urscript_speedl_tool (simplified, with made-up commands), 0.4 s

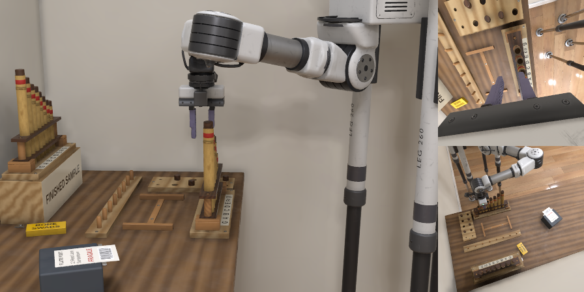R -44 360 1584, 0 100 0, 100 0 -6, 32. Base. Camera 1308, 0 24 97, 100 1 0

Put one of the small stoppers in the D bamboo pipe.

speedl(in_tool([0.188, -0.088, 0.116, 0.00, 0.00, 0.00]), a=5)
rq_move(181)
set_base([0.000, 0.000, 0.000])
